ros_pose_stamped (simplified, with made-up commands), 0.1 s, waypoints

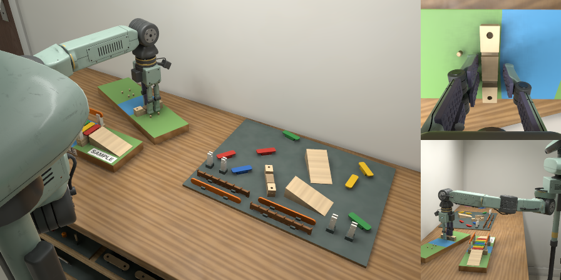R 818 155 52, 0 0 -100, 46 89 0, 33. Base. Camera -66 -453 693, 74 32 -60, 41 -91 2
pose: {position: {x: 0.8176, y: 0.1549, z: 0.0524}, orientation: {x: -0.235, y: -0.972, z: 0.002, w: 0.001}}
gripper: {position: 0.0325}
base: {forward: 0.0000, left: 0.0000, turn_left: 0.000}

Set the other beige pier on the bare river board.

pose: {position: {x: 0.8174, y: 0.1544, z: 0.0682}, orientation: {x: -0.237, y: -0.972, z: 0.001, w: 0.002}}
base: {forward: -0.0001, left: 0.0002, turn_left: 0.000}
